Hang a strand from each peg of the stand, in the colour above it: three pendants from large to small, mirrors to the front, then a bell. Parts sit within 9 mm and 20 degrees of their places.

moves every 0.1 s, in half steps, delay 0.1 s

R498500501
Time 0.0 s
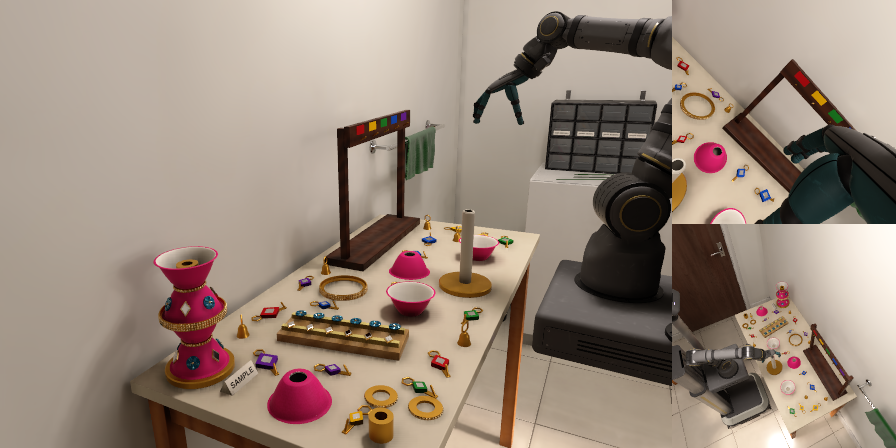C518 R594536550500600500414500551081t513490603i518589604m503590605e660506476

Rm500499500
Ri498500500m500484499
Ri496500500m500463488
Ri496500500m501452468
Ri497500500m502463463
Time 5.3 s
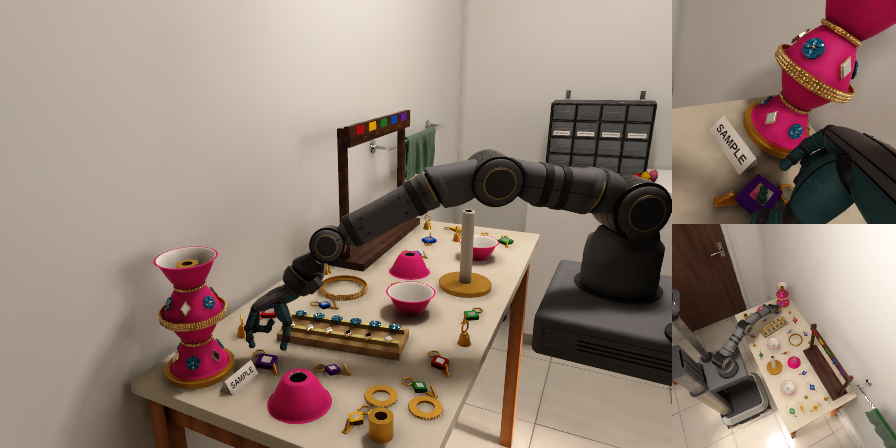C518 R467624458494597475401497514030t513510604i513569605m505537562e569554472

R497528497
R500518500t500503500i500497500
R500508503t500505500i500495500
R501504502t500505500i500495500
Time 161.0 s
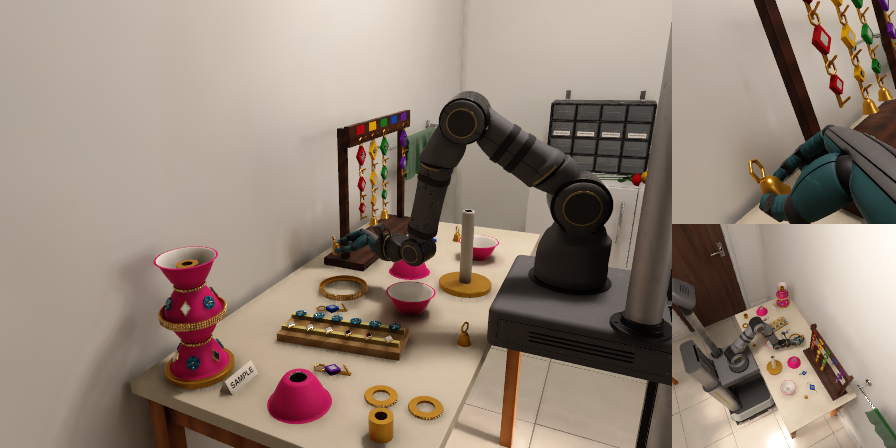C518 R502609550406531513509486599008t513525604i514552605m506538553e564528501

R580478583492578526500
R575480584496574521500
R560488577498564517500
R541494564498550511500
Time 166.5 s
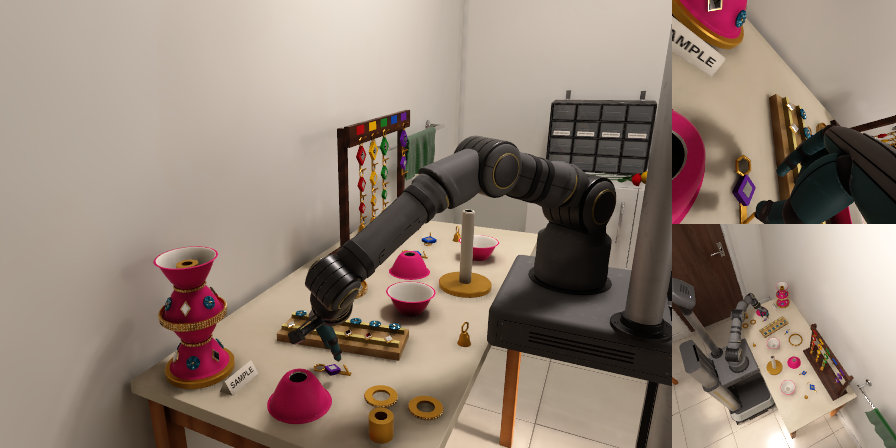C518 R497620449523596513461497592018t513518604i513561606m506537562e561542454

hold
R500522503497502500500
R499544506
R499552506
R500540503t500503500i500496500
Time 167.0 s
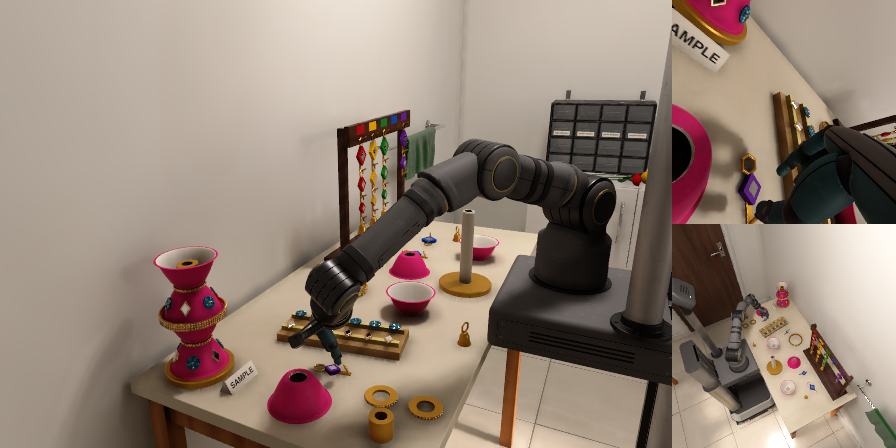C518 R497624449523597512462498592018t513518604i513561606m506537562e561544454

R501522502t500506500i500494500
R501510502
Rt500505500i500494500
Rt500504500i500494500
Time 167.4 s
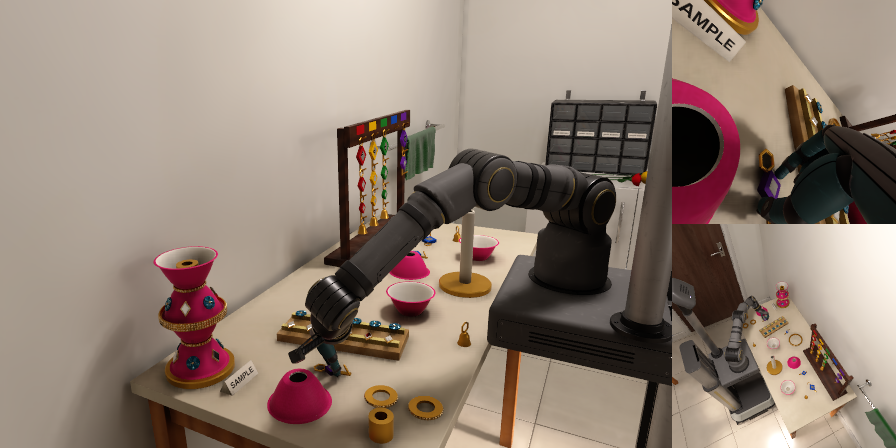C518 R497629449523597512462498592012t513522605i513556606m506537562e560547453

Rt500504500i500494500
Rt500502499i500496499
Rt501506498i501493497m500500499
Rt501511497i502490496m500500497
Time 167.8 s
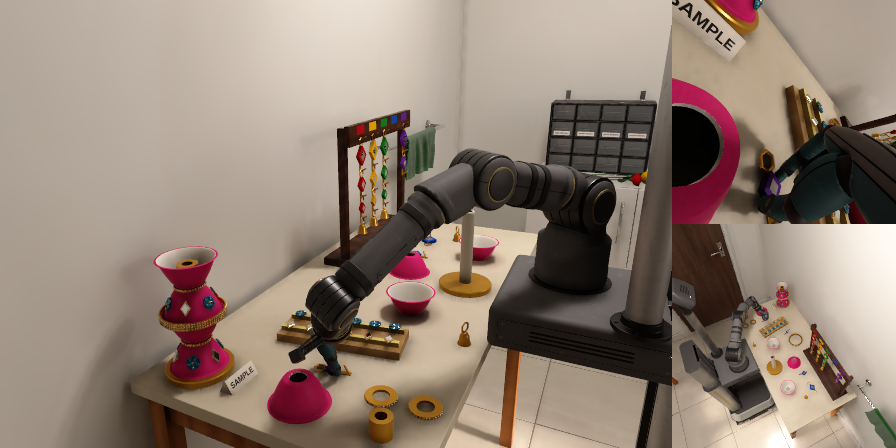C518 R497629449523597512462498592009t513523605i513553606m506537562e560547453

Rt501512497
R500498503498500501500i502490497m500500497
R500486503493500500500t501508498i501494498m500500497
R500470507486502498500t501505499i500496499
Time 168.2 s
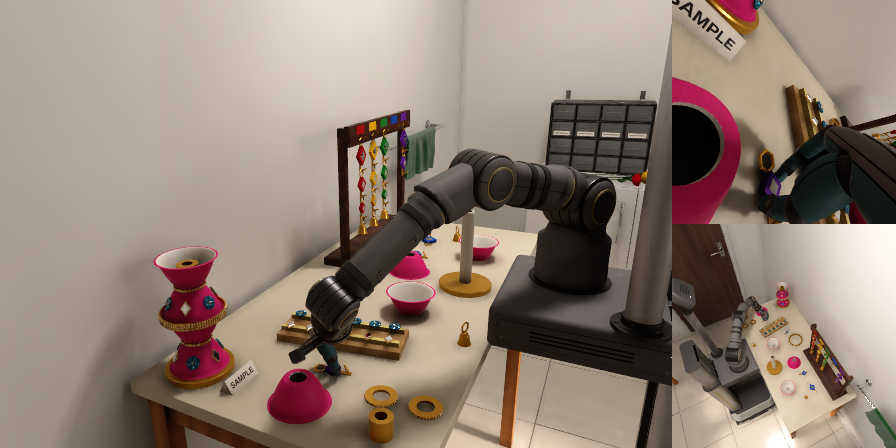C518 R497629449523597511462498592008t513524604i514552605m506537558e560546454

R503452528476502498500m500500497
R510442557467504500500
R522440596462506503500t500506498i501494498
R532442626462508506500t500507498i501493498
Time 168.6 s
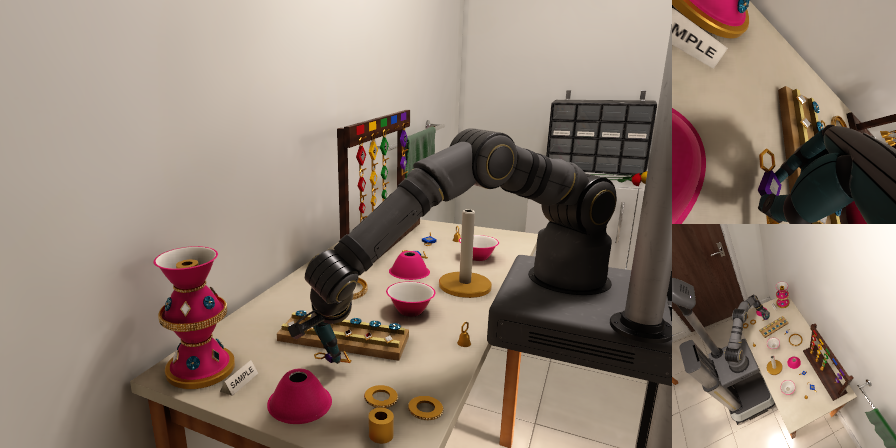C518 R498621455523597496463512592008t513524604i513553605m506537555e563531463

R539450646463510510500t500508498i501492498m500501499
R544456652465512514500t501510498i501491498m500501498
R549462653469516518500t501511497i502490497
R552466653474518525500i502489496
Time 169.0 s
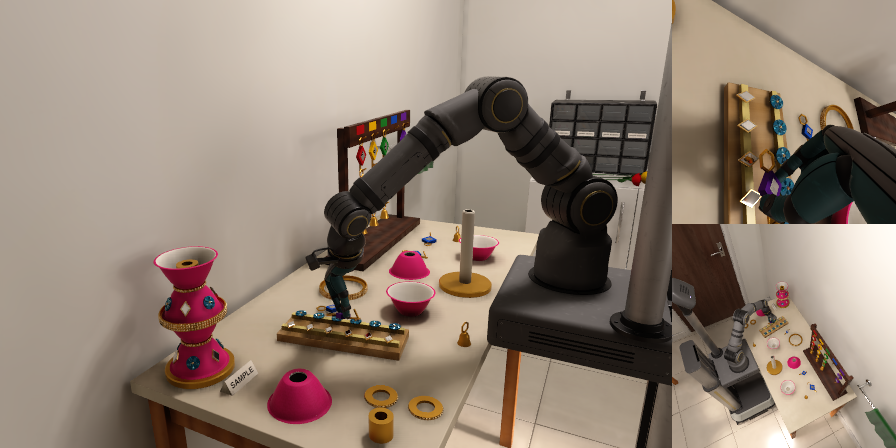C518 R503614475517596476466529590008t513524604i513552605m506538554e571518477

R554470652481520532500
R555472651488520534500
R557474650496520535500t501509498i501491498
R557474647503520538500t501508498i501493498
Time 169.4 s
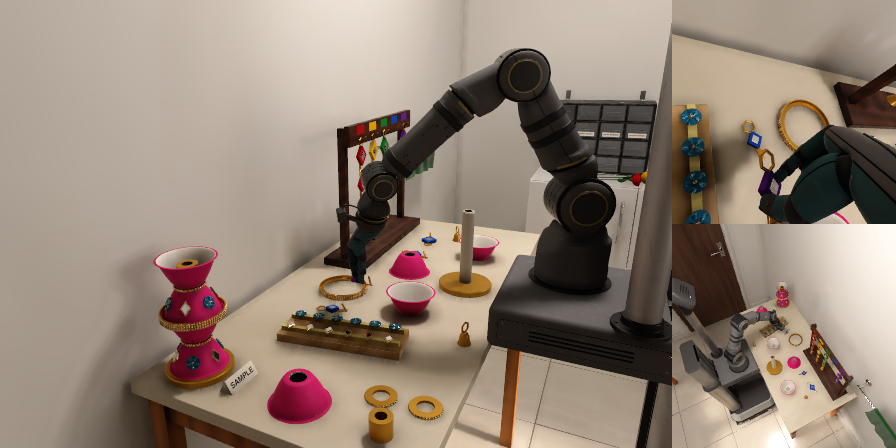C518 R513607505494592462471535589008t513524604i513552605m506538553e588506489

R557476647507520540500t500505499i500496499
R558478644512518539500m500500501
R552480633514516535500m500499502
R548482621516516531500t501505499
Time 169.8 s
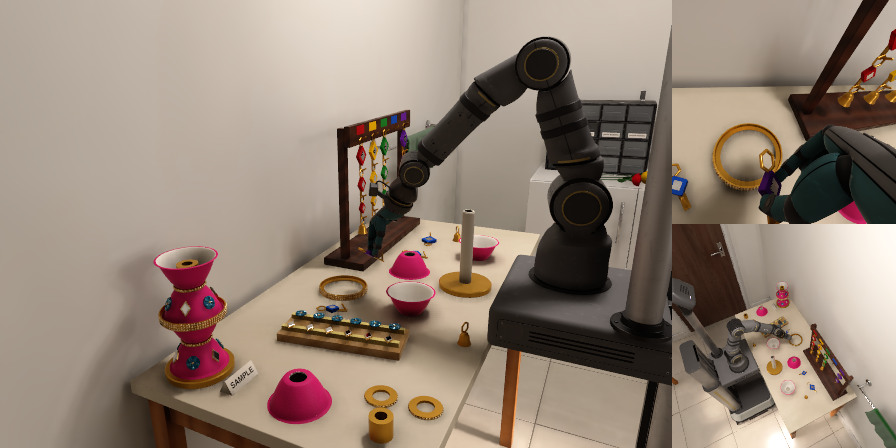C518 R522603531468589468475524594009t513524604i513553605m506538554e597503493

R546484615517516530500
R552482626521516532500
R556482638524516535500
R558480644528518537500
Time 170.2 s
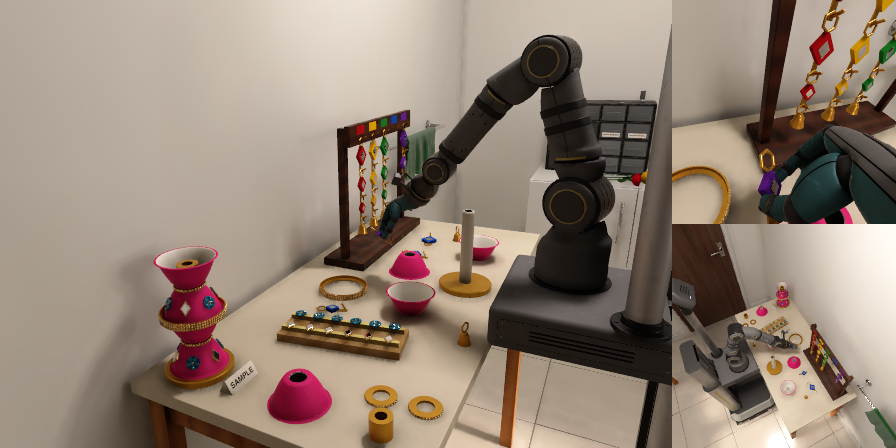C518 R530600552449584482480509598008t513524604i513553605m506537555e602504500

R559482646530518537500t500506498i501494498m499500501
R559482643534518535500t500507498i501492498
R559484643535518534500t500508498i501491498m500501499
R557484642537520532500t501509498i502491497
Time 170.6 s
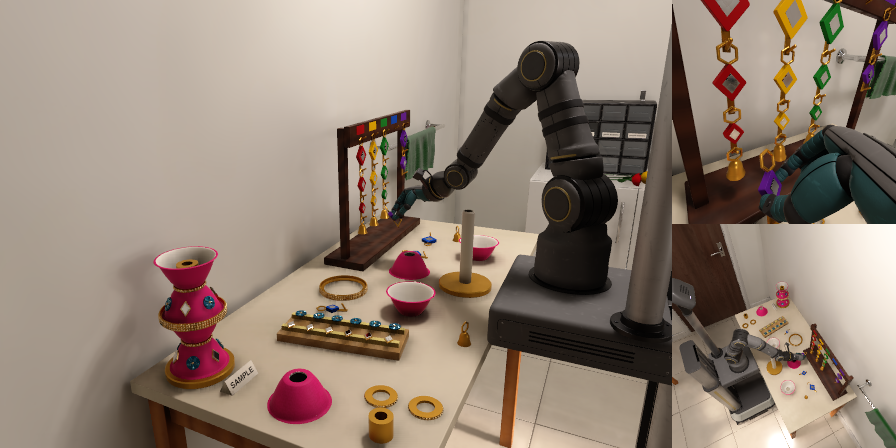C518 R540596578431572502491488599008t513524604i513553605m505537556e603508512

R554486642537522532500t501510498i502489497m500501498
R553486640537522530500t501511497
R549488638540522527500m500500499
R546488638542524526500
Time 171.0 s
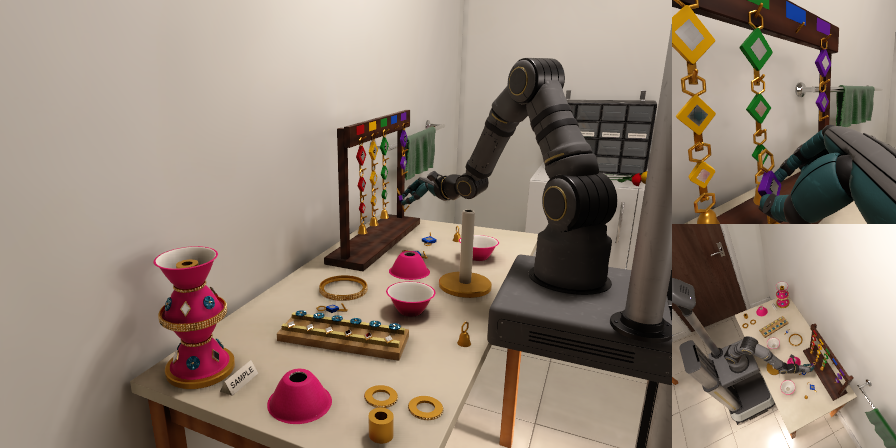C518 R548594601421557523505469595008t513524604i513552605m505538554e603514523

R543490638544526525500
R537492637545526524500
R530496627544526522500
R514500609539524518500
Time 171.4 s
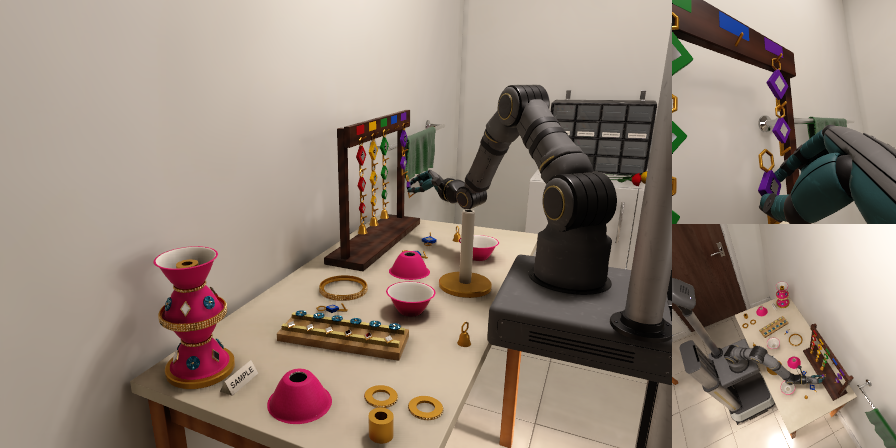C518 R557591629420533549526445579008t513524604i513552606m506538553e602534540

R503504580528520514500
R496502545516512508500
R496500518
Rt501509498i501491497m500500499
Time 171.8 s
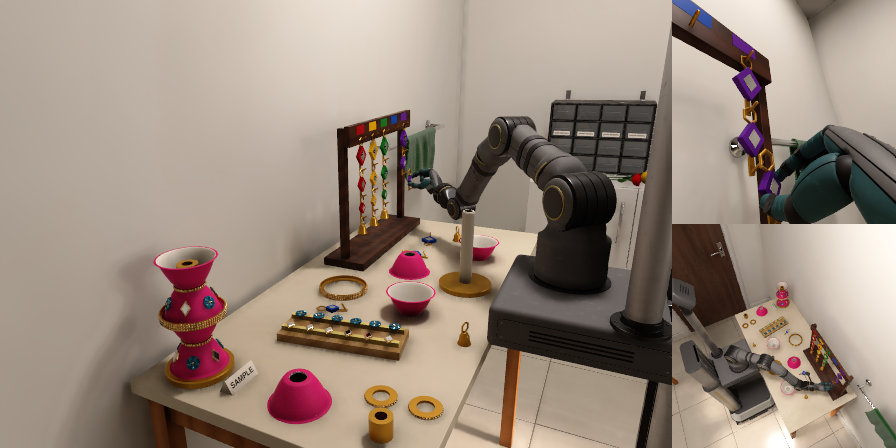C518 R558591643423518561538436567008t513524604i513552606m506538553e601546545

Rt501505499i501494498
R497500500t501504499i500495498m500500501
R496500501501500502500m500500502
R492500503504502505500i500495499m500500503
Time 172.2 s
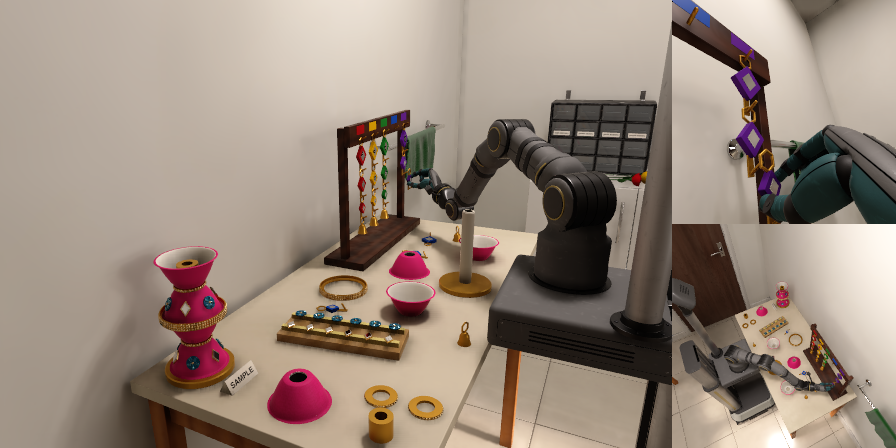C518 R558591643423518562538436566009t513524604i513552605m506538553e600546545

R486502508505504506500
R478510511
R476516511
R480518510
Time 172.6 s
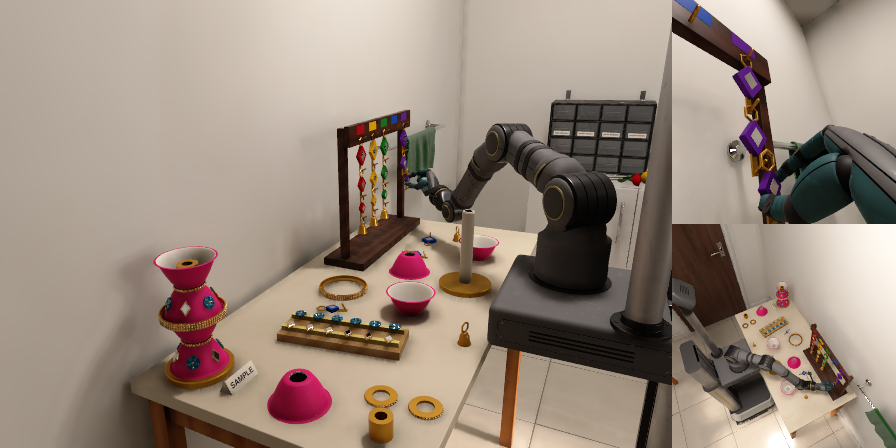C518 R555592644424514563541435564009t513524604i513553606m506538555e599551546

R486512505
R494508502
hold
R500500500
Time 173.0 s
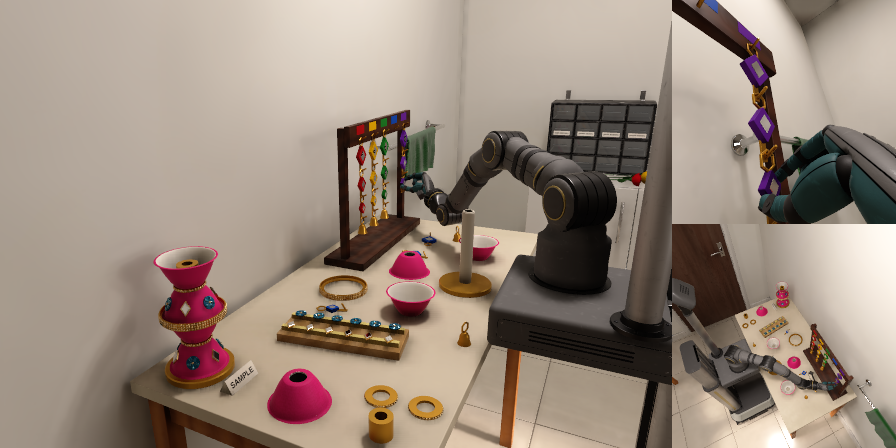C518 R553594645424514563541435564009t513524604i513553606m506538555e598553546

hold
hold
hold
R500500500t500503499i501497499
R500502500t500501500i500499500
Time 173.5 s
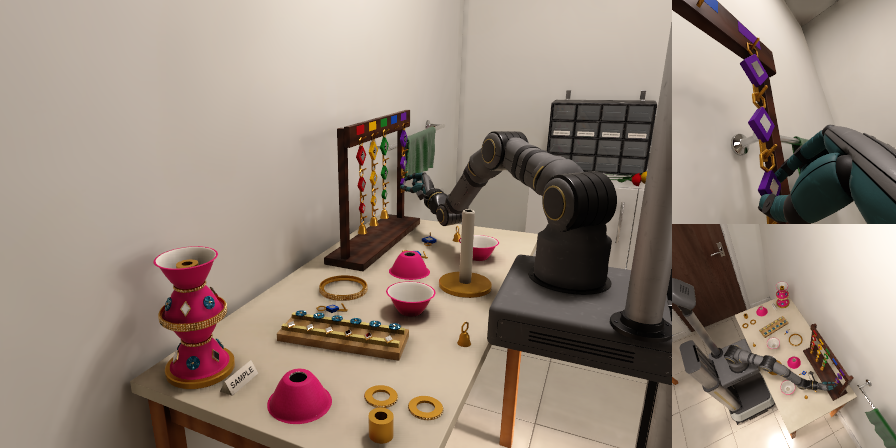C518 R553594645424514563541435564009t513524604i513553606m506538555e598553546

Rt500499500i500501500
R500500500t500498500i499502500
R508490494500498500500t500498500i500502500
R517478490502496499500t500497500i500503500
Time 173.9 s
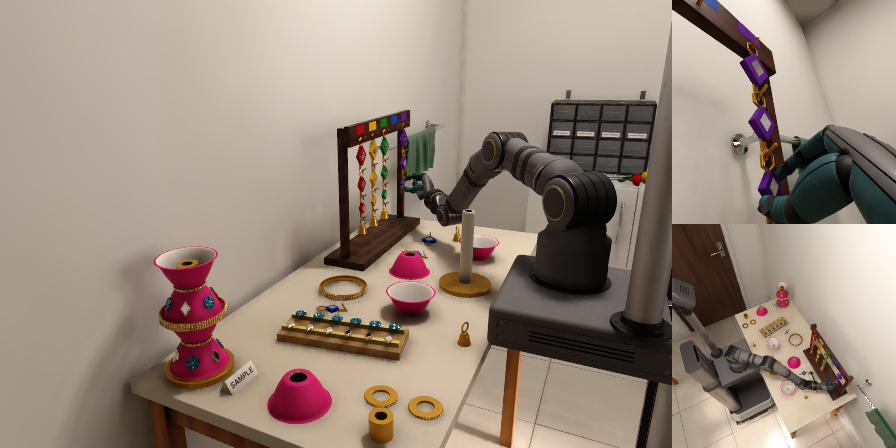C518 R553594645424514563541435564011t513522604i513554606m506538556e598553546

R532466483502492496500t500495500i500506500m500500502
R546460478500486493500t500499500i500503499
R570468473492474486500t500497500i500505499
R592484466481462484500i500503500m500499504
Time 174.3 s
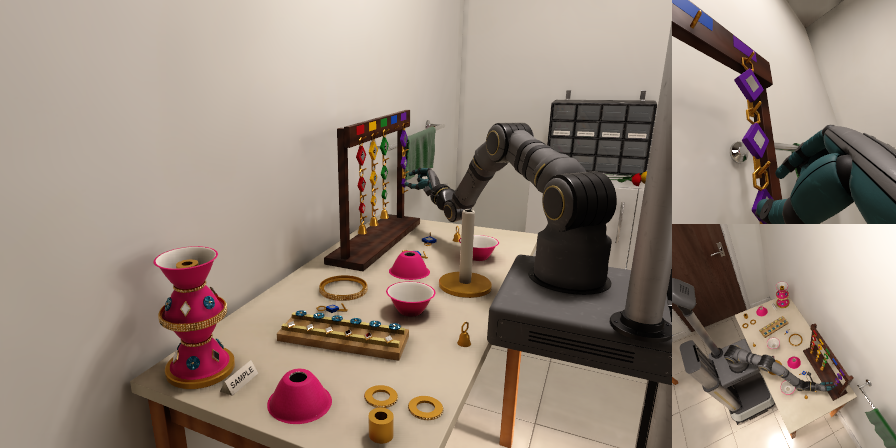C518 R559589642421517559535434566017t513519604i513559605m506538557e603544545

R613514458466454481500
R622542449453450480500m500499504
R616570445443450480500
R604590442438450481500
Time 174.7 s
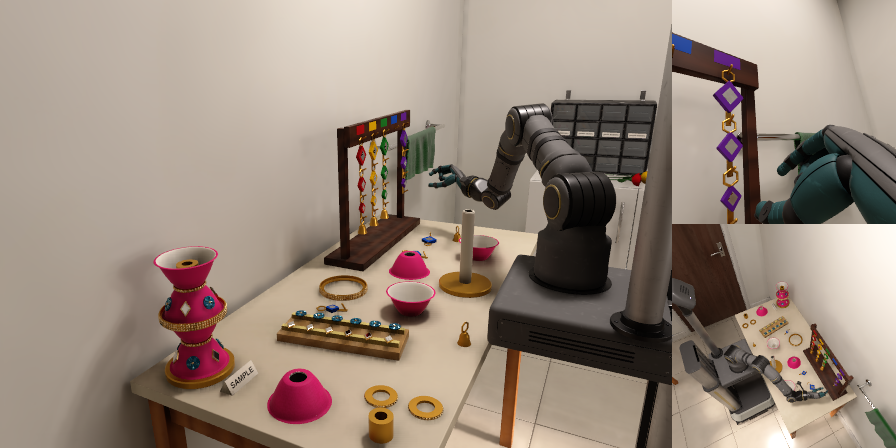C518 R578592634411535530508447585019t513517604i513562606m506536561e613537543

R591604442436454481500
R580606443437460480500
R560596450446468481500
R538580461457478482500
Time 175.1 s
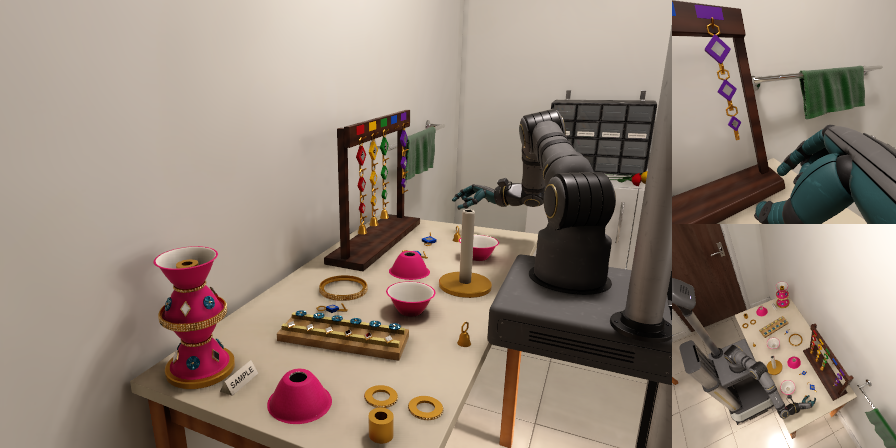C518 R594610622413549490480483596019t513517604i513562606m506536562e619546547

R518550477474488489500
R507522490488494494500
R500504497
hold
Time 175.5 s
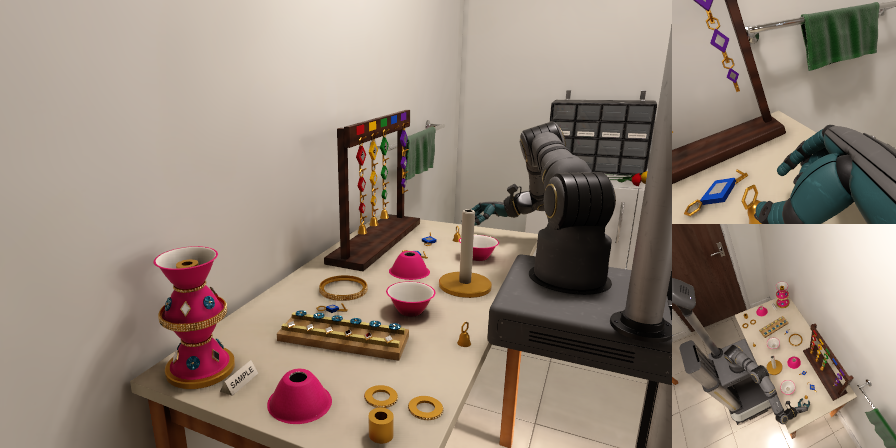C518 R598619618418552476471500596019t513517604i513562606m506536562e620550548

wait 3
R497498500
hold
hold
R497500500
hold
hold
R478526494500502500500
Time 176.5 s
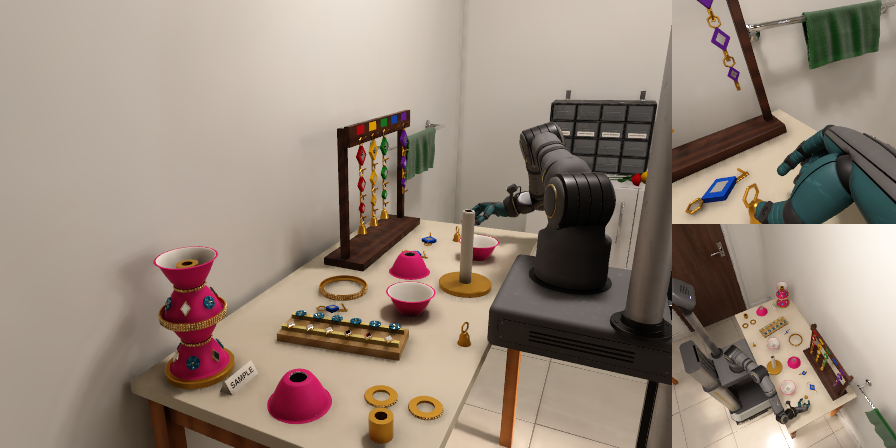C518 R598619618418552475471500596019t513517604i513562606m506536562e620550548

R462548489500504500500
R455558486
R463544490t500503500i500496500
R478526494t500505500i500494500
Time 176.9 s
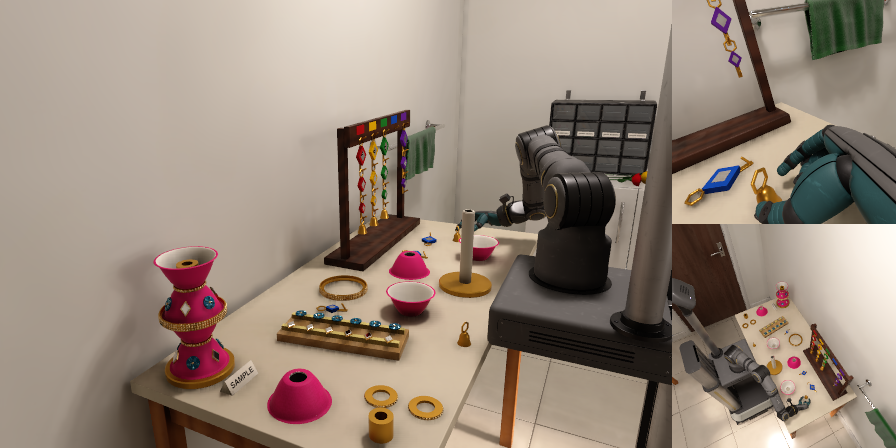C518 R591627616418552477473500596019t513517604i513561606m506536562e617553548

R488512497i500494500
Rt500504500i500494500
Rt500504500i500494500
Ri501494500
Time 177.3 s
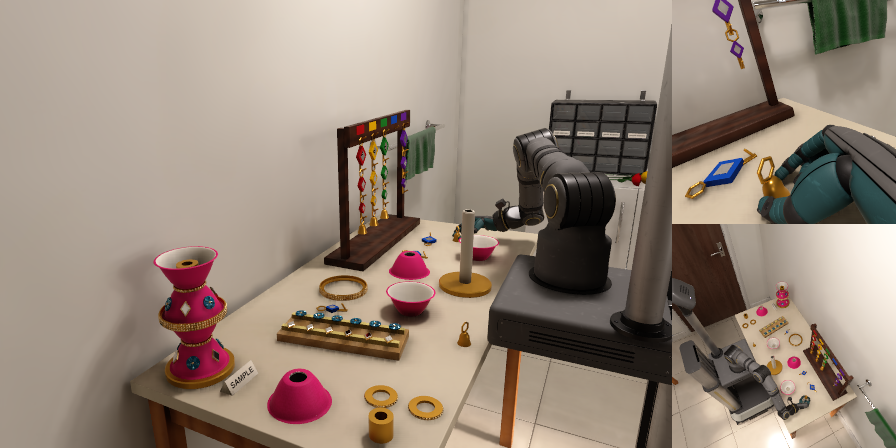C518 R590629616418552477473500596010t513523604i513554606m506536562e616554549

Rt500504500i501493500
Rt500503499i501495498
Rt500507498i501492497m500500498
Rt501511497i502489496m500500497
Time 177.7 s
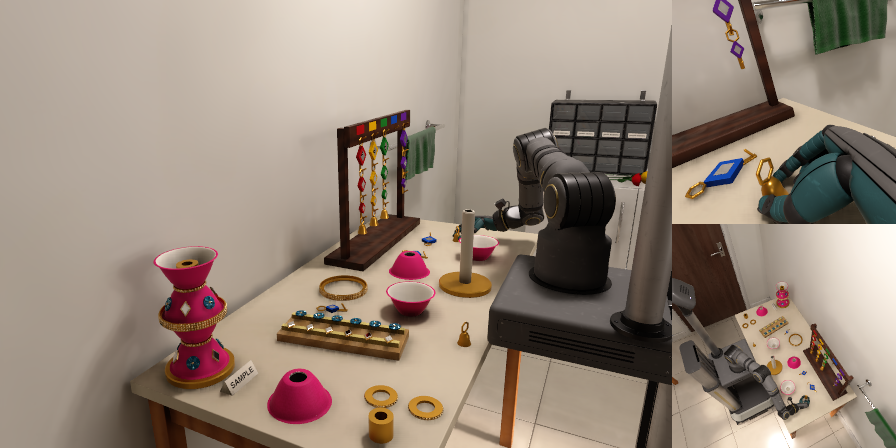C518 R590629616418552477473500596009t513522605i513551606m506536562e616554549

R500498500500502500500i501490497
R499486498500508500500t501512497i501489497m500500497
R496470501501514502500m500500497
R482456513501526502500
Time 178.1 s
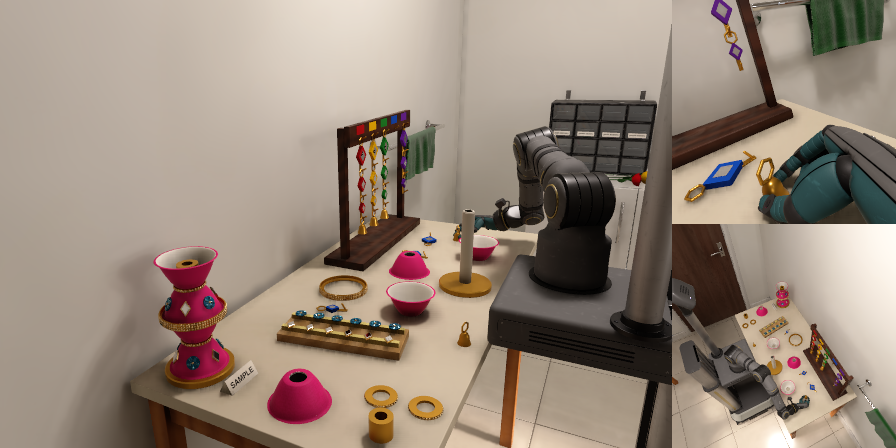C518 R590627616417551480477499597008t513523604i513551606m506536558e616550548

R468452531502538503500
R447462552502546503500m500500497
R430472567502546503500
R420470573502546503500
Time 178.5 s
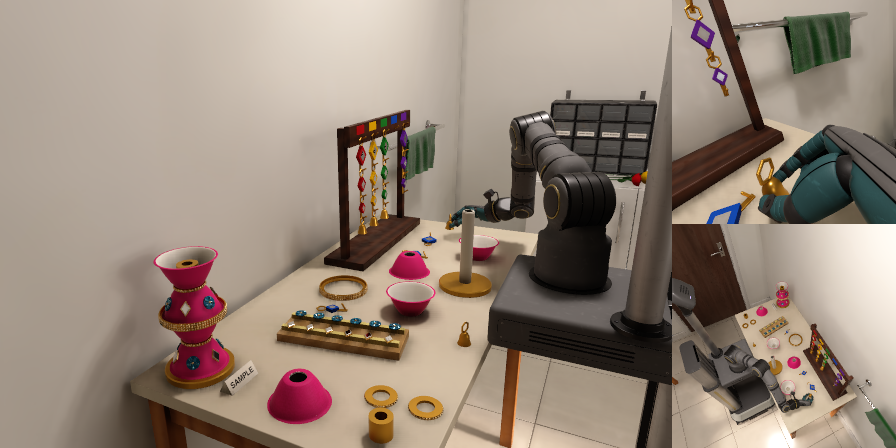C518 R582619624413550502501498600008t513523604i513551606m506537555e611542545

R415456574502544503500
R413436568501544502500m500501499
R416424561497542500500
R420432550495536496500
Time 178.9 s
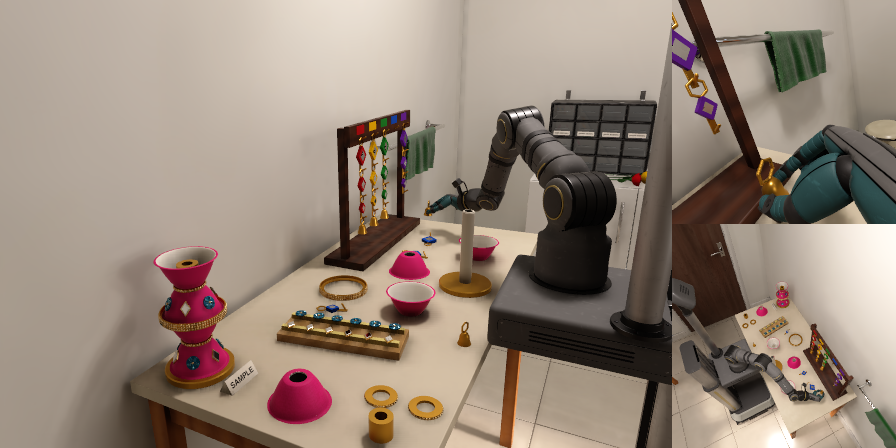C518 R568610637416549525527498596008t513523604i513551606m506537554e602538542

R430448540494528495500
R454472525495516494500
hold
R495496504
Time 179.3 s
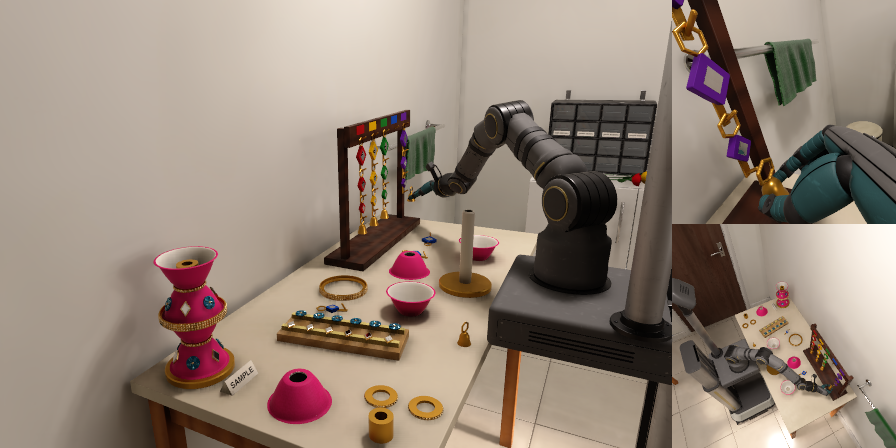C518 R558603643421552533539500592008t513523604i513551606m506538553e596536540

hold
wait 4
R502500499
Re494502499
hold
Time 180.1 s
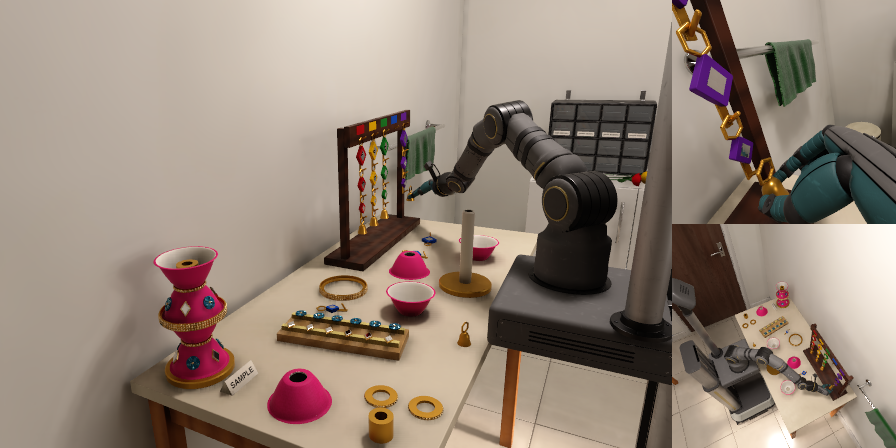C518 R558603643421552533539500592008t513523604i513551606m506538553e596536540

hold
hold
R499504506497498502500
R497506510495496504500
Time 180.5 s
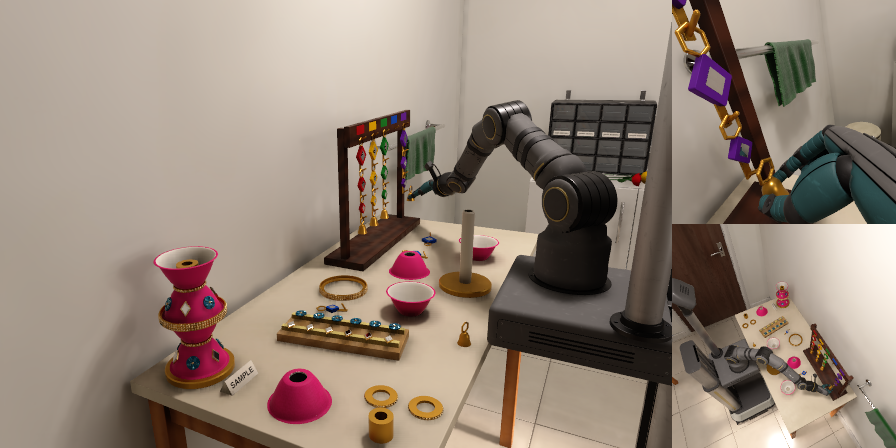C518 R559603643421552533539500592008t513523604i513551606m506538553e596536539

R494506512
R487504510
R480510510
R474516512
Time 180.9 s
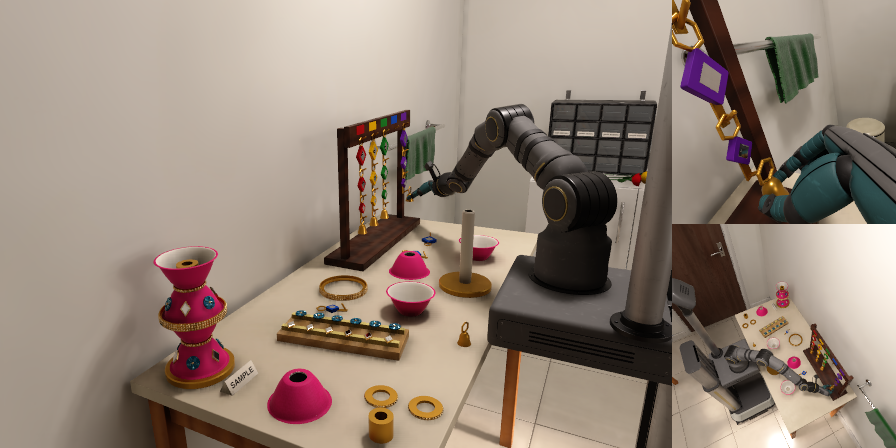C518 R558604644420551531537502593008t513523604i513551606m506538553e598538541

R477516512
R486514508
R494508505
hold
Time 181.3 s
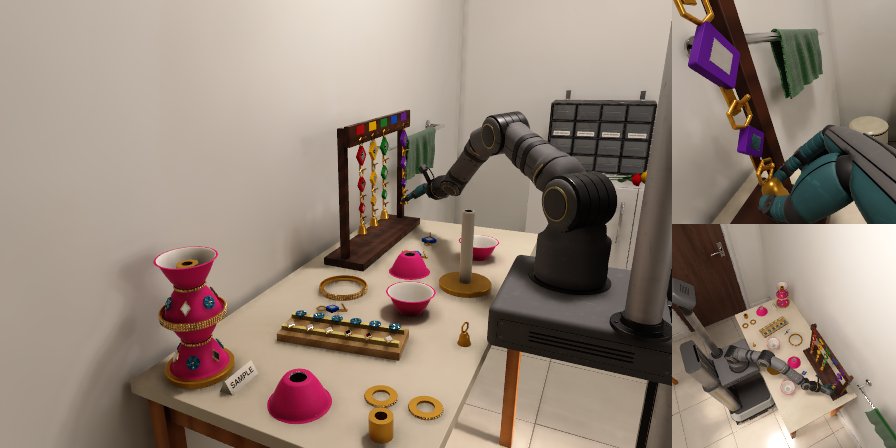C518 R554607646420551531537502593008t513523604i513551606m506538553e596542543

hold
hold
R500500500t501509498i501492497m500500499
R500502500t500503499i500497499m500500499
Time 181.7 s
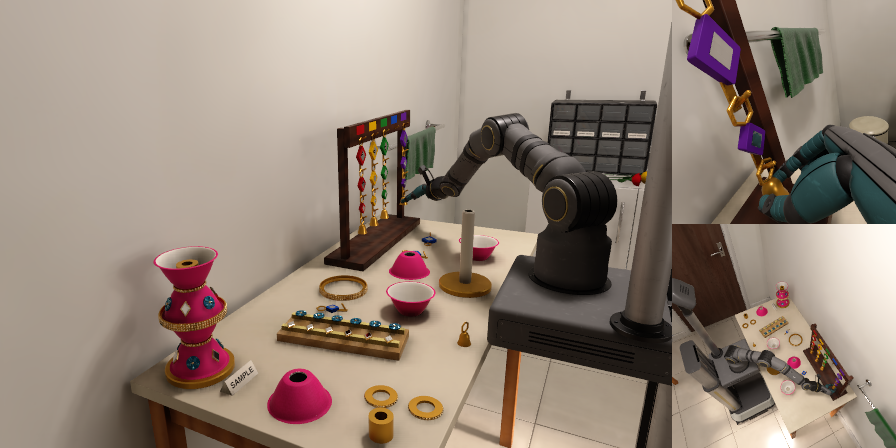C518 R554608647420551531537502593008t513523604i513551606m506538553e596543543

Rt500499500i500501500m500500501
R502500499i500501500m500500501
R512494493503496498500t500498500i500502500
R523486488507490492500t500498500i500502500
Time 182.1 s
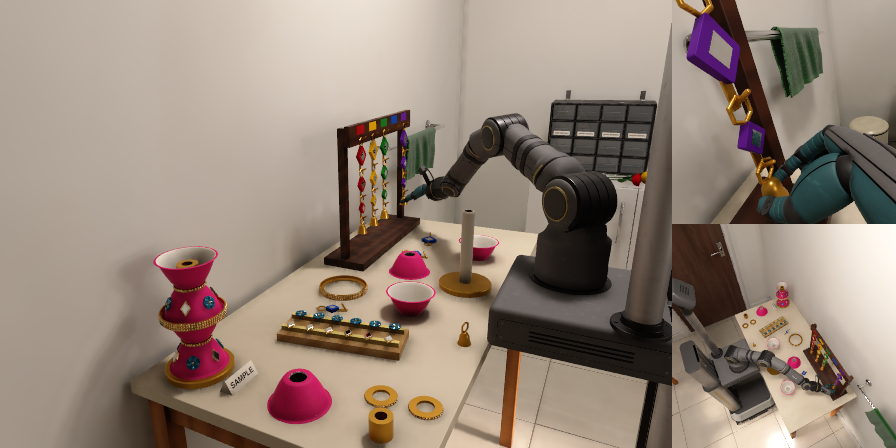C518 R554608646420551531537502593011t513522605i513553606m506538554e596543543

R534486479515480484500t500494500i500507500m500500501
R535490474521470474500t500498500i500504500m500499504
R528506464526456461500t500494500i500508500m499500504
R518518457526446451500t500490500i500511500m499500505
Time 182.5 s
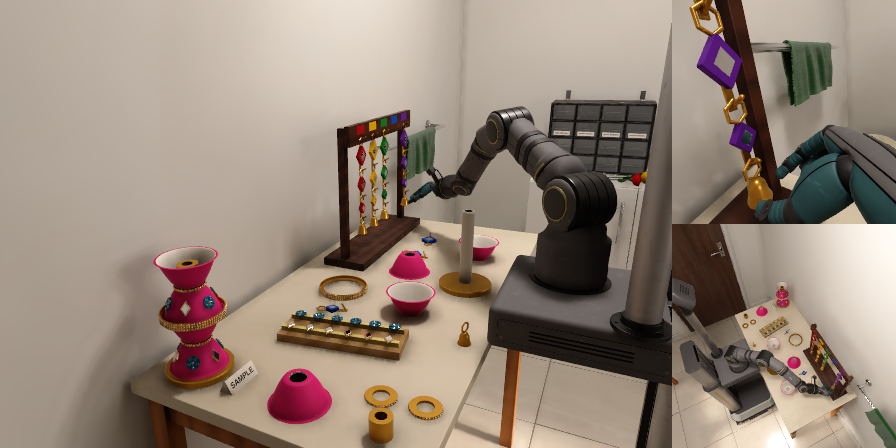C518 R560607642423560524521487597017t513518605i513559606m506537557e599539542

R510528450518440444500t500491500m500500505e494492495
R505534444511440442500t500495500
R504536439505444444500
R507536432499448446500m500500501
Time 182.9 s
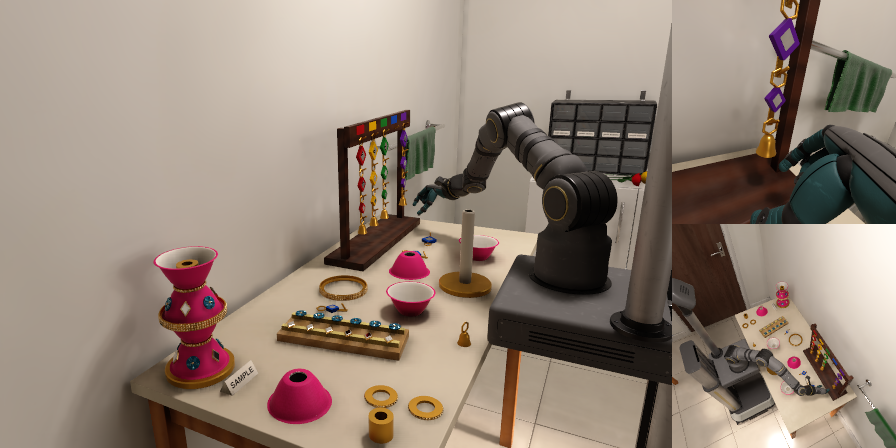C518 R562612633440579509484477596030t513510605i513568606m506537561e598538541

R511532424494452449500
R518528421492456453500
R521522432493464460500
R523518450493472470500
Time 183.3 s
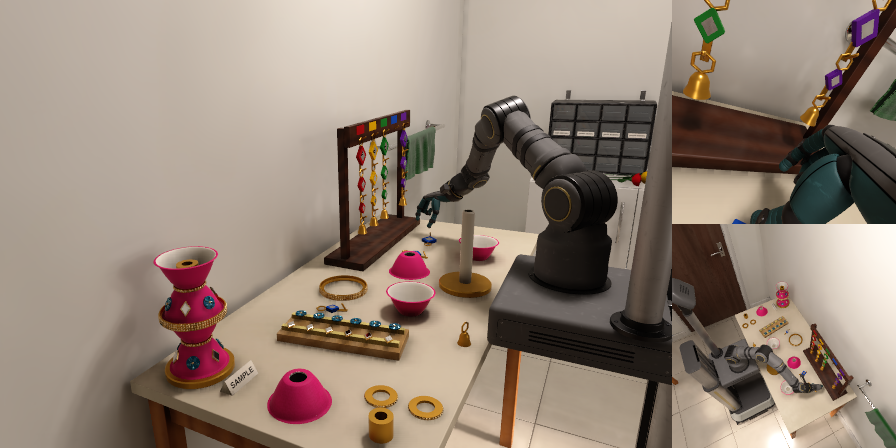C518 R566619618469595492450491586030t513510605i513568606m506537562e594533537

R516512471494484482500
hold
hold
R500498500
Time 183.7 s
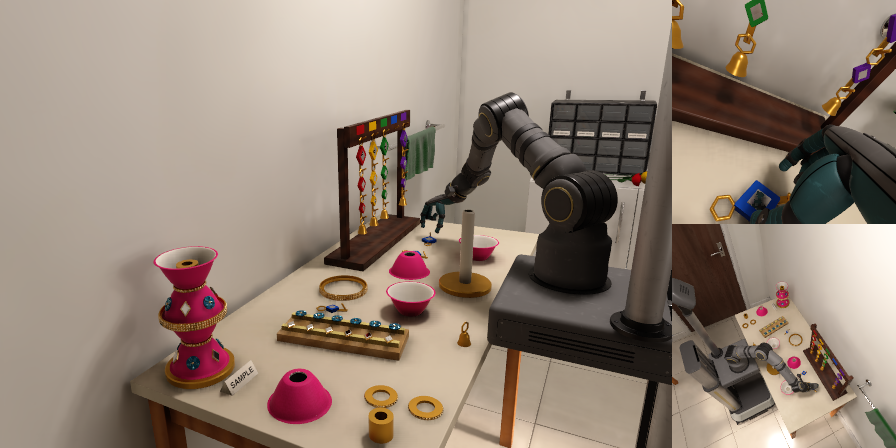C518 R568620614477597487443497582030t513510605i513568606m506537562e592532536

hold
R498502501
R497522502
R494544502503500500500
R496550501
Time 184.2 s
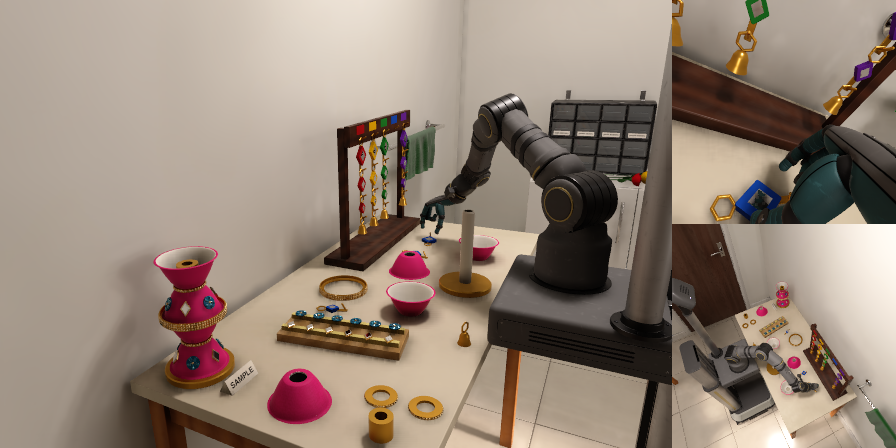C518 R568624615477597488443497582030t513510605i513568606m506537562e592534537

R498540501t500503500i500498500
R500524500t500505500i500495500
R500512500t500505500
Rt500505500i500494500
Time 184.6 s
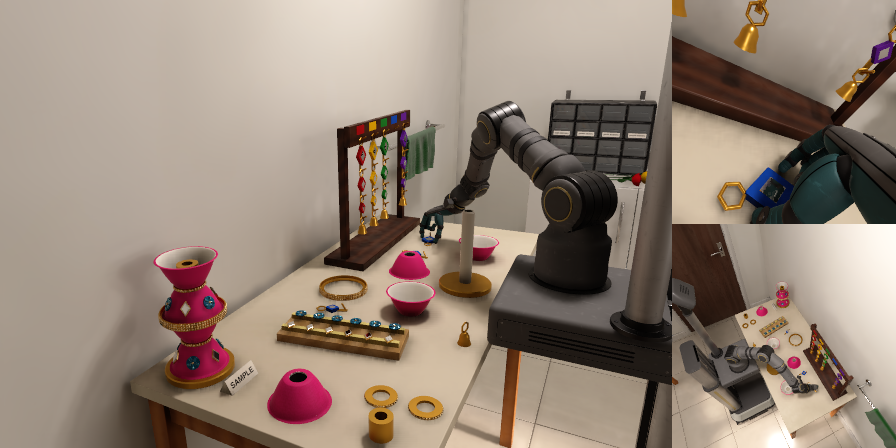C518 R568629615477597488443496582026t513512605i513565606m506537562e592537539

R498502501i500493500
Rt500504500i500493500
Rt500505500i500493500
Rt500502500i500496499
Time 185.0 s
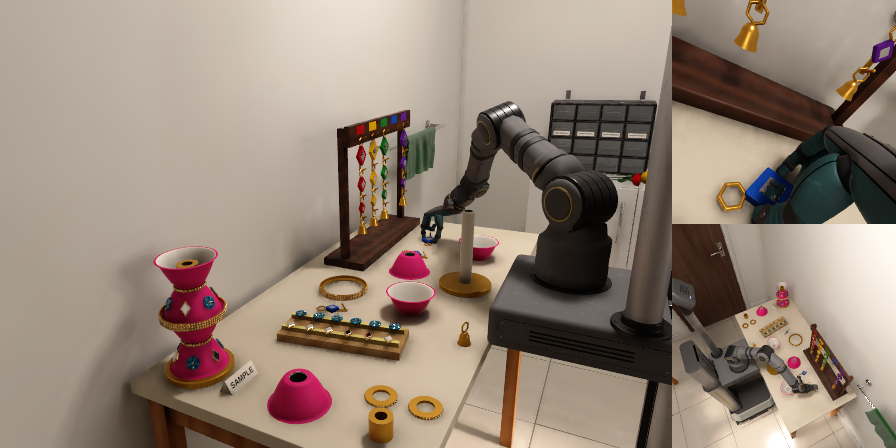C518 R568629615477597488443496582022t513513605i513558606m506537562e592537539

Rt500506499i501493498
Rt500511498i501490497m500500497
R500500500500502500500t500513498i501489497
R500488500498506504500
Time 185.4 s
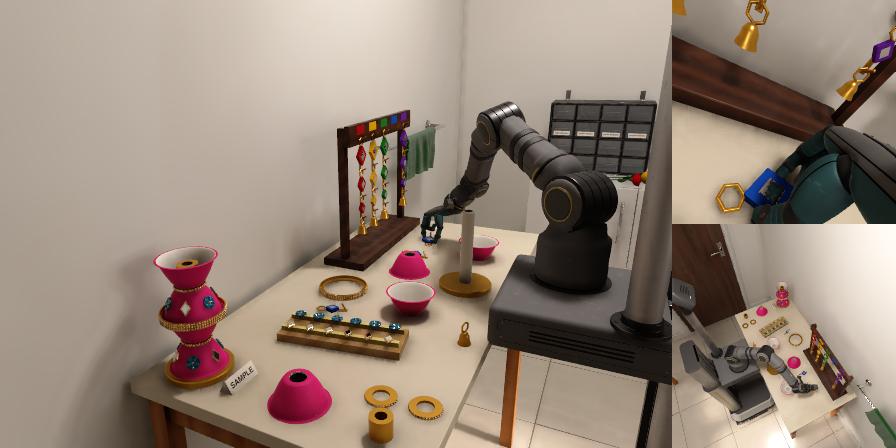C518 R568629615477597488443497582021t513513605i513557605m506537561e592537539

R498470501497512510500m500500497
R495446504496522518500t500510498i501492498
R488430504495532526500t500507499i501495499m500500497
R482420506493544538500m500500497
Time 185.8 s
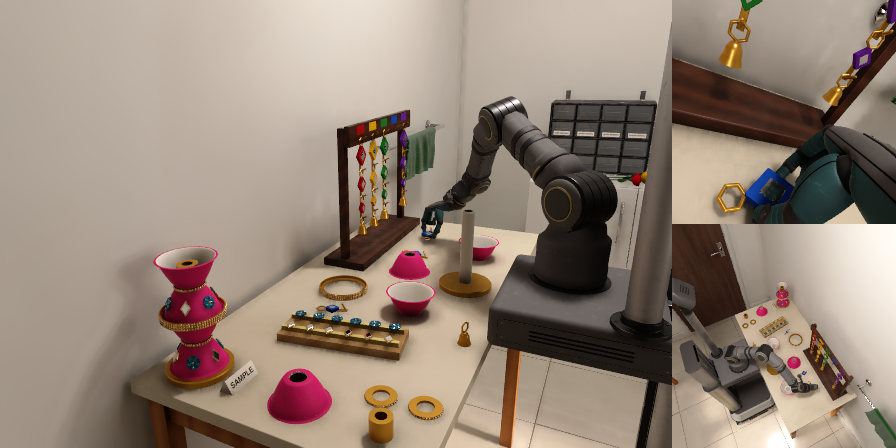C518 R566622615467594489454494588020t513514604i512557605m506537557e593533537

R476420508490550547500m500500499
R471422512491554554500
R468426514490554557500
R466426515490552557500
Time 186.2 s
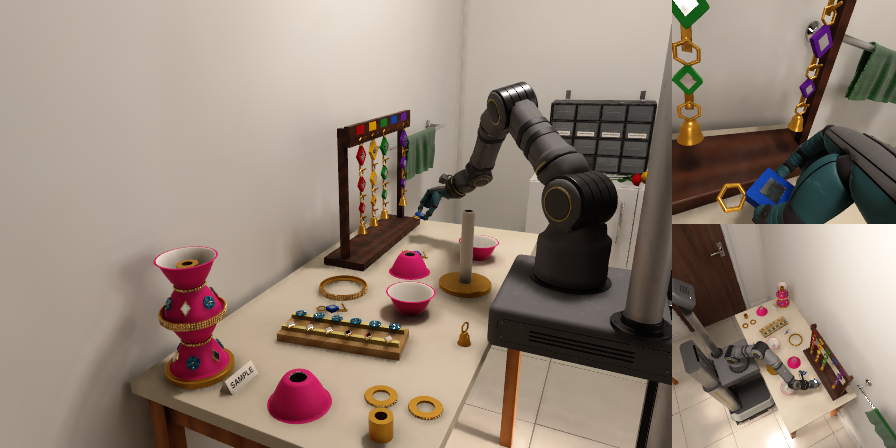C518 R561607618438579500486490599020t513514604i513558605m506537556e596525532

R468426517489550558500
R468426517488548561500
R468428517487546562500t501507499
R470426517485544564500
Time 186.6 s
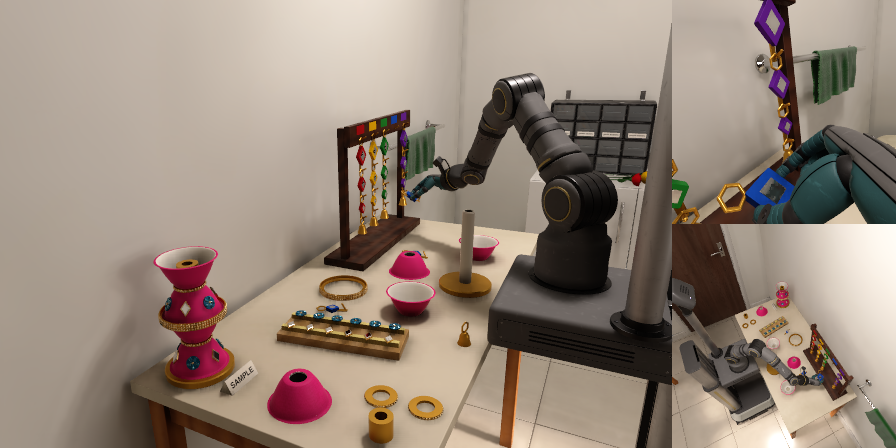C518 R554593621416552517519498598020t513514604i513558605m506537556e597521529

R475424516484540565500t501508499i501492498
R482420516481538564500t501509499i501491498m500500499
R487418512479536566500t500510499i501490498m500501498
R493416508478536564500t500509499i501491498
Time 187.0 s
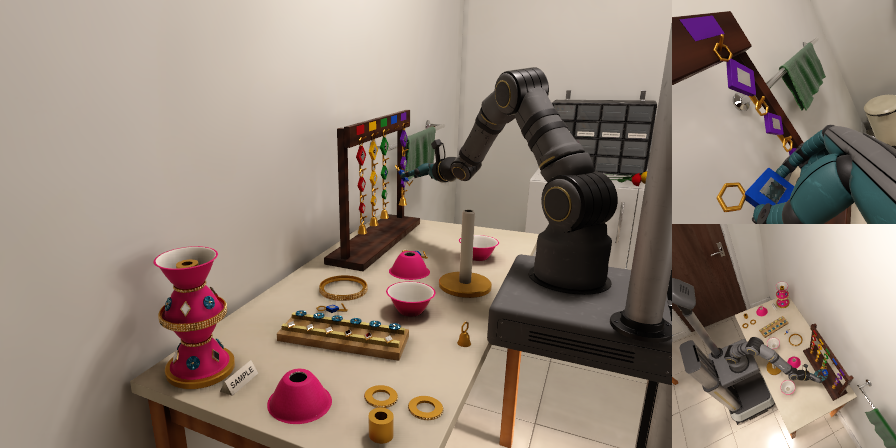C518 R551580624408524532537517591020t513514604i512557605m506537555e598518526

R498416504475536564500t500510499i501490498m500501498
R498414501474534562500t500507499i501494499m500500499
R498416501473532560500t500506499m500499501
R491428502474526552500t500507499i501493498
